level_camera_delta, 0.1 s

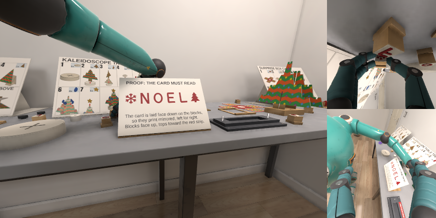R 207 -219 158, -92 40 4, -9 -30 95, 126, tips 0 -75 146, 12 74 147, -12 74 147. L -193 106 431, -71 71 4, -6 0 -100, 20, tips 0 18 145, 12 -20 146, -12 -19 146. Base. Camera 129, 0 21 98, 100 0 0

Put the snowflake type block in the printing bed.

R500500500 L500492499500500499485t500494498i500506499m500505499
